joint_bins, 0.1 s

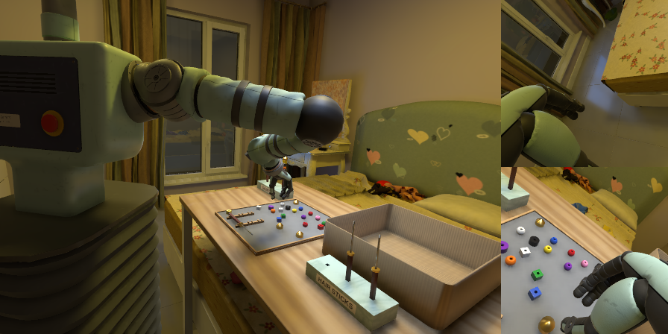R joints -23 82 -3 128 47 -74 126, 337 -462 913, 17 13 -98, 62 -78 0, 23, tips 12 22 104, 18 57 106, 3 58 105. L joints 27 50 18 116 101 -135 66, 446 399 1104, 0 0 -100, -100 0 0, 81, tips 13 10 103, 18 -89 104, 3 -90 105. Torso joints 305. Base. Camera -513 -500 1209, 96 15 -23, 17 -98 5

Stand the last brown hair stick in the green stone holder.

147 110 110 131 124 104 136 75 128 128 128 128 128 128 128 128 128 128 128 128 128 128 128 128 255 128 128 128 128 128 128 128 128 128 128 128 128 128
